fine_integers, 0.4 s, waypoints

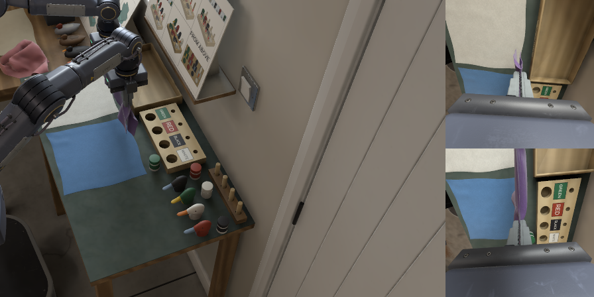R 587 -65 170, 0 0 -100, 100 -9 0, 2. L 611 106 169, 0 0 -100, 100 -9 0, 3. Base. Camera 124 -1131 1362, 40 50 -76, 85 -51 11
58708,-6523,17019,-23181,-21148,-6,218,61099,10593,16864,-23230,-21127,57,281,0,0,0

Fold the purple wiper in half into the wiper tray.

58703,-6579,17015,-23180,-21148,-12,81,61095,10581,16868,-23223,-21119,42,501,2561,6026,9
